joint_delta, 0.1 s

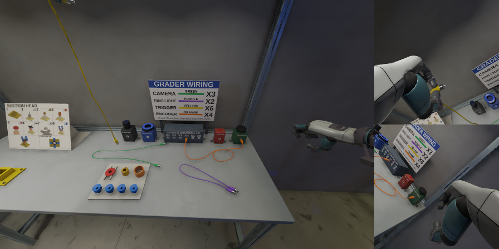R joints 117 97 -103 117 83 -26 -9, 628 -501 1102, 41 -1 -91, 81 46 36, 16, tips 24 32 133, 25 84 135, 8 54 92. L joints 135 58 -62 108 66 -108 41, 623 351 1568, 26 23 -94, -95 -11 -29, 0, tips 25 -43 133, 27 -71 135, 9 -55 79. Torso joints 505. Base. Camera 187 4 1492, 82 3 -57, 4 -100 0

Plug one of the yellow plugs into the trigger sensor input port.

R501501502501502499498501t500500500i500500500m500500500 L583450382508515501621500t501490496i502511493m500500500 T499 B500500500
